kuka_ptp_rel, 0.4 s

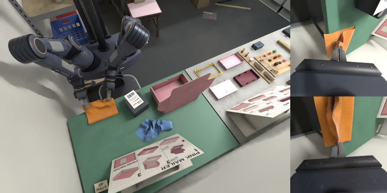R joints -1 42 -19 151 6 -54 -108, 341 -257 874, 59 -12 -80, 81 1 59, 2. L joints -24 66 22 130 29 -54 76, 344 -111 875, 52 -46 -71, 81 0 59, 2. Torso joints 563. Base. Camera 855 -50 1754, -42 17 -89, 42 90 -3

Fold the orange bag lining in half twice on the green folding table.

R: PTP_REL {A1 4.22, A2 9.12, A3 0.79, A4 0.24, A5 -3.22, A6 -11.71, A7 2.21}
R: GRIP(0.3)
L: PTP_REL {A1 -0.93, A2 5.36, A3 -1.17, A4 -0.06, A5 -3.22, A6 -6.28, A7 1.98}
L: GRIP(0.0)
